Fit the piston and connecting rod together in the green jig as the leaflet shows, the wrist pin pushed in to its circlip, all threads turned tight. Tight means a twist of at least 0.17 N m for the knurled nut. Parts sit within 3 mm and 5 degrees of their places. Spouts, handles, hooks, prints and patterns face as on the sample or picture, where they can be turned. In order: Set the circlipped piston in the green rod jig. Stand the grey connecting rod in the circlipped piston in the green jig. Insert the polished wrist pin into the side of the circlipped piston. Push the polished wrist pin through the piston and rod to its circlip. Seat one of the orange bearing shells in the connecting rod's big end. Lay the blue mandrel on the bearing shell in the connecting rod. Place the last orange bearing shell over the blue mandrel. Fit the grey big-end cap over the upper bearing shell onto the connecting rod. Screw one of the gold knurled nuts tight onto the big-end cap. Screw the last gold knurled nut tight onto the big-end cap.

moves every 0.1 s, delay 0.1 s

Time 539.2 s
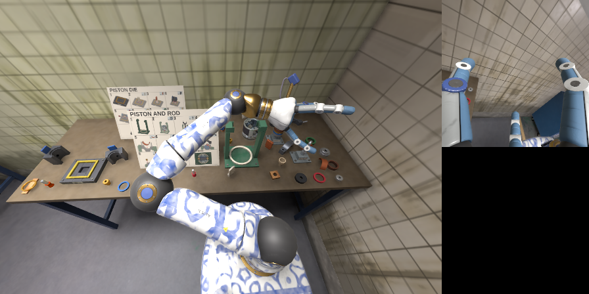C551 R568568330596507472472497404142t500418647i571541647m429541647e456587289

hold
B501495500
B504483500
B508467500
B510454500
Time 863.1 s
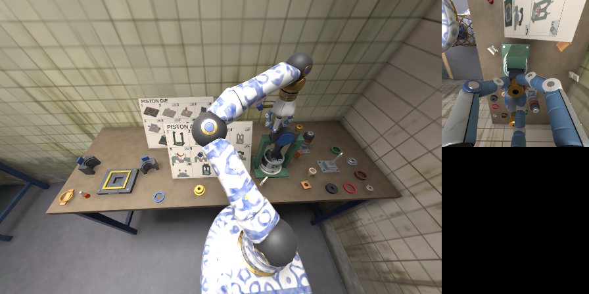C551 R555609369501600500542499591025t500481644i517500643m487521644e490571325

R500498500t500501499
R500490500i498502499m500499500e504489494
R501482500t500498500i501504500m497501500e507481490
R501478499t500488502i512513502m489501501e508483492
R500478500t500481503i518516503m482502502
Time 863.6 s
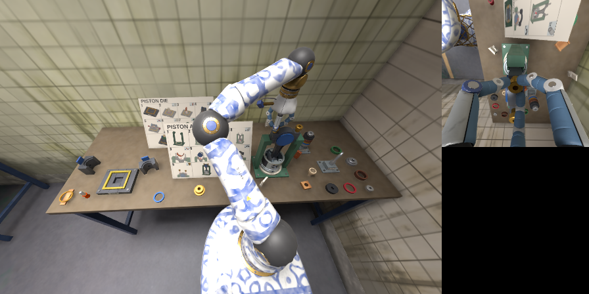C551 R555604369501600501542499591026t500480643i517504642m485521644e492565323

R500481501t500480503i518515503m481502502
R500485500t500486502i512509502m486501502
R500492499i506505501
hold
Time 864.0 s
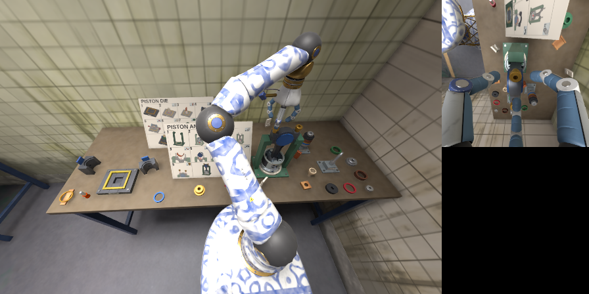C551 R555597369502600501542499591066t500459647i535519646m465522646e494563322

hold
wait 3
R500500501
hold
R500500501
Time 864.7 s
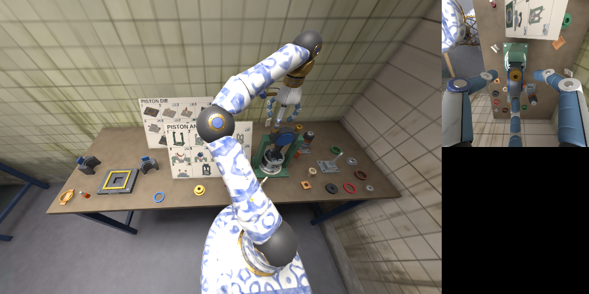C551 R555597369501600501542499591069t500458647i536521646m463522647e495563322

hold
hold
R500491494501500500500t500499500i501501501m499500500
R500483486503500500500t500493500i506504501m494503500
R501481473508500500500t500488500i511506500m489506500
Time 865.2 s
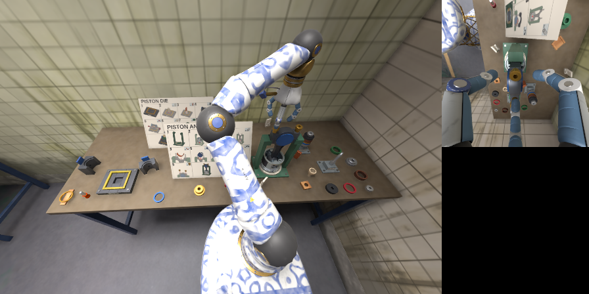C551 R555594367501600502542498591070t500457647i537521647m463522647e494561319

R502485463513500501500t500484500i514508500m486508500e483480462
R502490457516500501500t500482500i516509500m484509500e481477451
R502494455517500501500t500482500i516509500m484509500e481484454
R502496457516500501500t500482500i516509500m484509500e482494464
